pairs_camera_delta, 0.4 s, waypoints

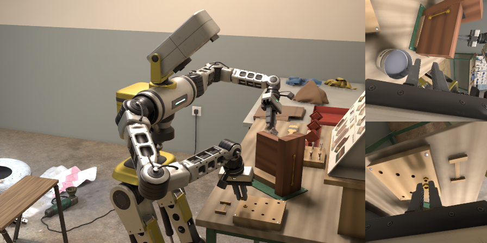R 205 259 1562, 26 80 53, -90 1 43, 12. L 381 4 1961, -17 85 -50, -57 -49 -66, 24. Base. Camera 1667, 0 -94 -33

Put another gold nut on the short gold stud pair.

R: position x=-6 y=-40 z=+31 rotation rx=-9.9 ry=-24.8 rz=-31.2 grip=-4 | L: position x=+0 y=+0 z=+0 | base forward=+0 left=+0 turn_left=+0.0
